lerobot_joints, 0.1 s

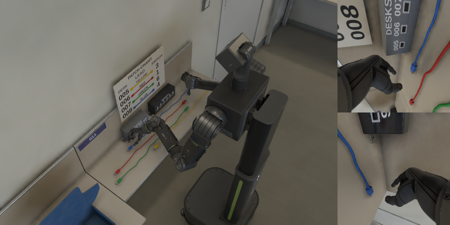R joints 13 23 -24 83 -30 -66 17, 538 -365 71, 0 -75 -66, 100 0 1, 16, tips 13 19 105, 13 59 106, 5 36 62, -8 34 56, -18 33 50. L joints 10 11 -26 88 -43 -75 15, 513 259 77, 0 75 -66, -100 0 0, 16, tips 13 -19 105, 13 -59 106, 5 -37 62, -8 -34 56, -18 -33 51. Torso joints 805. Base. Camera -285 932 1554, 39 -51 -77, -80 -59 -2
{"right_j1.pos": 13.1, "right_j2.pos": 23.5, "right_j3.pos": -24.1, "right_j4.pos": 82.8, "right_j5.pos": -30.4, "right_j6.pos": -65.7, "right_j7.pos": 16.9, "right_grip.pos": 20, "right_thumb_x.pos": 12.7, "right_thumb_y.pos": 19.3, "right_thumb_z.pos": 104.6, "right_index_x.pos": 13.1, "right_index_y.pos": 59.3, "right_index_z.pos": 105.7, "right_middle_x.pos": 5.1, "right_middle_y.pos": 36.4, "right_middle_z.pos": 62.5, "right_ring_x.pos": -8.4, "right_ring_y.pos": 33.5, "right_ring_z.pos": 55.8, "right_little_x.pos": -18.0, "right_little_y.pos": 32.8, "right_little_z.pos": 50.3, "left_j1.pos": 9.9, "left_j2.pos": 10.7, "left_j3.pos": -26.3, "left_j4.pos": 88.0, "left_j5.pos": -42.6, "left_j6.pos": -74.6, "left_j7.pos": 15.5, "left_grip.pos": 20, "left_thumb_x.pos": 12.7, "left_thumb_y.pos": -19.3, "left_thumb_z.pos": 104.6, "left_index_x.pos": 13.2, "left_index_y.pos": -59.1, "left_index_z.pos": 105.8, "left_middle_x.pos": 5.1, "left_middle_y.pos": -36.5, "left_middle_z.pos": 62.3, "left_ring_x.pos": -8.4, "left_ring_y.pos": -33.9, "left_ring_z.pos": 55.8, "left_little_x.pos": -18.1, "left_little_y.pos": -32.6, "left_little_z.pos": 50.6, "t1.pos": 804.7, "forward.pos": 0.0, "left.pos": 0.0, "turn_left.pos": 0.0}

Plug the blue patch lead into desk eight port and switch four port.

{"right_j1.pos": 12.1, "right_j2.pos": 22.7, "right_j3.pos": -24.9, "right_j4.pos": 76.7, "right_j5.pos": -33.9, "right_j6.pos": -60.8, "right_j7.pos": 21.8, "right_grip.pos": 20, "right_thumb_x.pos": 12.8, "right_thumb_y.pos": 19.3, "right_thumb_z.pos": 105.0, "right_index_x.pos": 13.0, "right_index_y.pos": 59.3, "right_index_z.pos": 105.7, "right_middle_x.pos": 5.0, "right_middle_y.pos": 36.4, "right_middle_z.pos": 61.7, "right_ring_x.pos": -8.5, "right_ring_y.pos": 33.5, "right_ring_z.pos": 55.8, "right_little_x.pos": -17.5, "right_little_y.pos": 33.5, "right_little_z.pos": 50.0, "left_j1.pos": 13.1, "left_j2.pos": 9.0, "left_j3.pos": -26.9, "left_j4.pos": 76.4, "left_j5.pos": -43.9, "left_j6.pos": -68.3, "left_j7.pos": 21.0, "left_grip.pos": 20, "left_thumb_x.pos": 12.8, "left_thumb_y.pos": -19.3, "left_thumb_z.pos": 105.0, "left_index_x.pos": 13.1, "left_index_y.pos": -59.2, "left_index_z.pos": 105.8, "left_middle_x.pos": 5.0, "left_middle_y.pos": -36.7, "left_middle_z.pos": 61.7, "left_ring_x.pos": -8.4, "left_ring_y.pos": -33.2, "left_ring_z.pos": 55.3, "left_little_x.pos": -17.9, "left_little_y.pos": -32.6, "left_little_z.pos": 50.7, "t1.pos": 804.7, "forward.pos": 0.0, "left.pos": -0.1, "turn_left.pos": 0.0}
